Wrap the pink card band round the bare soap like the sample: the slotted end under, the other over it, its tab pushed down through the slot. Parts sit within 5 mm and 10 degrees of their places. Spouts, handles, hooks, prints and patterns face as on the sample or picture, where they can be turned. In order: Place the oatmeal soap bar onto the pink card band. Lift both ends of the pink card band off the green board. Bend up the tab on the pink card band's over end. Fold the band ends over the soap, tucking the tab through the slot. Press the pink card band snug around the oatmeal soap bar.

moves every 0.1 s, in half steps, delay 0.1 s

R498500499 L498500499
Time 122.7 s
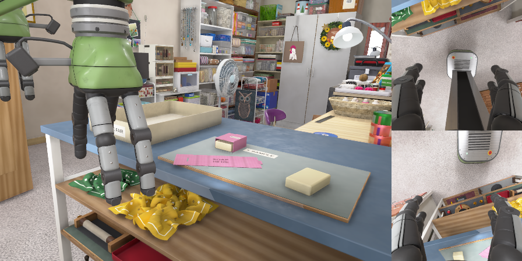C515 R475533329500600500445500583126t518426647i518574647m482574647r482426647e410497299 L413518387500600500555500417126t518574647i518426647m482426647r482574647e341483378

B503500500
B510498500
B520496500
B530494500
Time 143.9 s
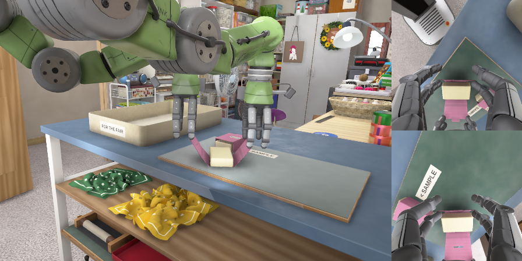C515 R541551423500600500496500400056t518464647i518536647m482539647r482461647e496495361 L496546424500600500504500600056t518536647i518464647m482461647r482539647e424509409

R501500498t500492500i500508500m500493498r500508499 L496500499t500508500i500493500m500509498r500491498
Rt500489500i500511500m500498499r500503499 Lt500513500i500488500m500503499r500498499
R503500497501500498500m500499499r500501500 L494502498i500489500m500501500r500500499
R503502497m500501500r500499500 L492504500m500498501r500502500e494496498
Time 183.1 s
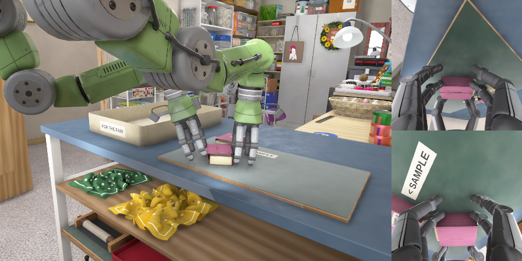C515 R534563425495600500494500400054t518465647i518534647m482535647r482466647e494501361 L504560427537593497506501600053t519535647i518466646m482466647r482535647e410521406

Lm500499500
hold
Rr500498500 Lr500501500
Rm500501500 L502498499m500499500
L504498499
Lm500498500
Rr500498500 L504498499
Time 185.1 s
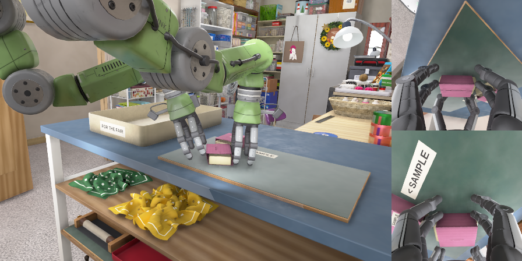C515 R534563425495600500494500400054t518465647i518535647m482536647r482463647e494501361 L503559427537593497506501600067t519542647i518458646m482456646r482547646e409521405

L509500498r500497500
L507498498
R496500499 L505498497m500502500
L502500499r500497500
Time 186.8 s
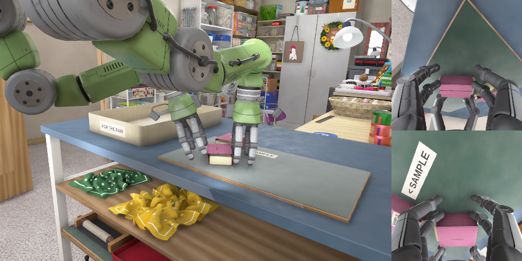C515 R534563425497600500494500400054t518465647i518535647m482535647r482465647e493502361 L504559427537593497506501600064t519540646i518460646m482460646r482539646e410521406

hold
Lm500498501r500503501
Lr500503501
hold
R494500498t500497500i500503500m500502500r500497500 L502502499t500503500i500498500m500496501r500506501
R501496498t500492500i500509500m500509500r500490500 L494498498t500508500i500492500m500489500r500512500
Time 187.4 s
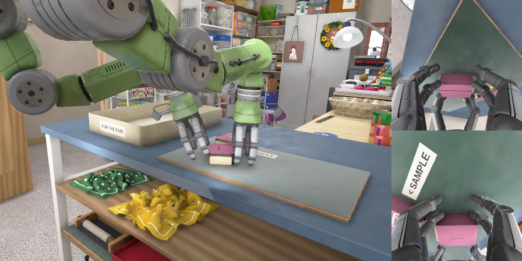C515 R535563425497600500494500400054t518465647i518535647m482535647r482465647e494501361 L505559427537593497506501600064t519540646i518460646m482460646r482540646e411521406

R509488498499500502500t500487500i500514500m500517500r500482500 L485490500t500512500i500488500m500482500r500519500
R517468498501500504500t500485500i500515500m500519499r500479499 L479474501501500502500m500486499
R518450496500500506500t500490500m500511500r500489500 L477460500501500504500i500494500m500495500r500504500
R518438496500500508500m500504500r500497500e513484507 L478452498500500508500m500501500r500498500e510482503
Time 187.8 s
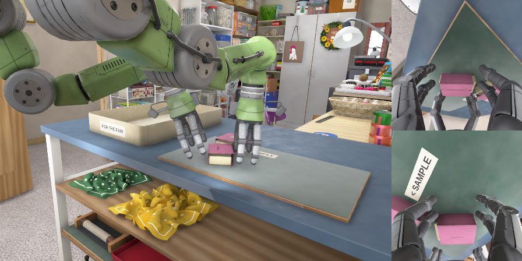C515 R537560425495600500494500400080t518452647i518548647m482550647r482450647e495500362 L503557427537593497506500600086t519551646i518450647m482445647r482556647e410520406

R519436497501500511500 L480448499501500513500
R521438499501500513500m500499500 L484452500501500513500m500502500r500498500
R519446497501500513500r500501500 L487460501501500511500
R518454496499500510500 L488464499501500511500r500499500
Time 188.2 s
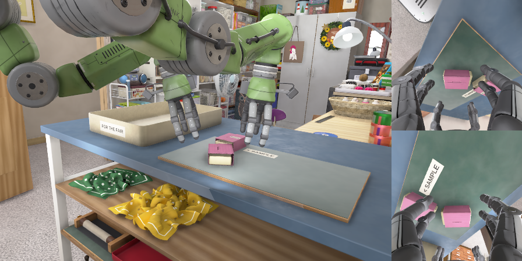C515 R540547425487599501494500400089t518447647i518553647m482554647r482446647e501494364 L498546427530595498506501600089t519553646i518447647m482446647r482554647e412517406

R513462497500500508500 L488466499501500511500
R509470498500500506500 L490468499500500508500
R509476498501500504500 L490474499500500508500
R505486497 L494484498
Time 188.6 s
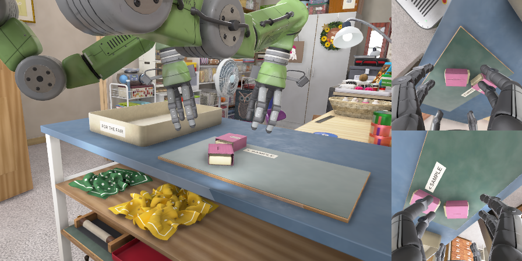C515 R544539425481598501494500400089t518447647i518553647m482553647r482447647e505488366 L496539428523597498506500600089t519553646i518447647m482447647r482553647e416513408

R501494498499500502500 L499494498
hold
hold
hold
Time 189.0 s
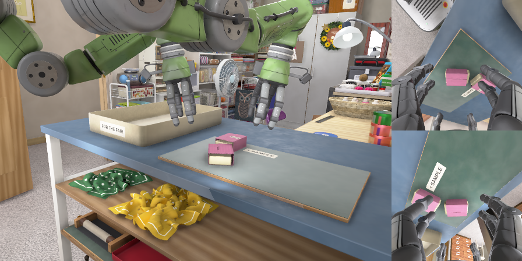C515 R545537425479598501494500400089t518447647i518553647m482553647r482447647e507486367 L495537428521598498506501600089t519553646i518447647m482447647r482553647e417511408

hold
hold
hold
hold
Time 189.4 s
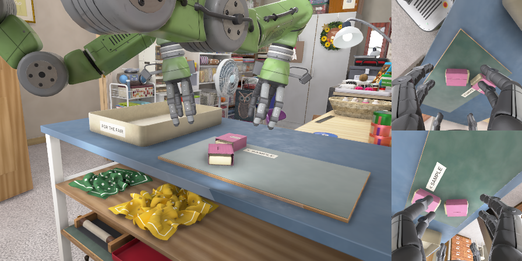C515 R544537425479598501494500400089t518447647i518553647m482553647r482447647e506486367 L495537428521598498506501600089t519553646i518447647m482447647r482553647e417511408

hold
hold
hold
hold
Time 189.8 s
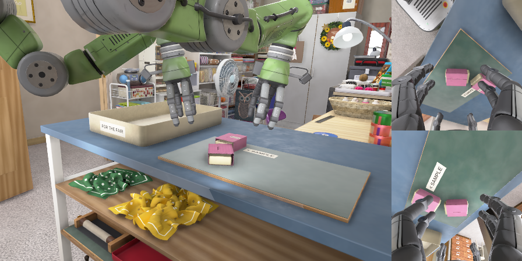C515 R545537425479598501494500400089t518447647i518553647m482553647r482447647e507486367 L495537428521598498506501600089t519553646i518447647m482447647r482553647e417511408

done
